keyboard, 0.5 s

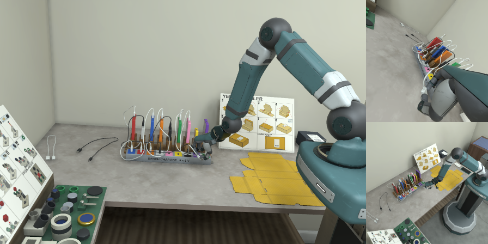R 129 606 1150, -3 100 6, -67 -6 74, 5, tips 18 32 108, 18 58 109, 6 45 62. Base. Camera 707, 4 37 93, 100 -10 0

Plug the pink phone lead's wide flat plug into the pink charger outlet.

> a31 r1 w8 k3 e4 j4 x5
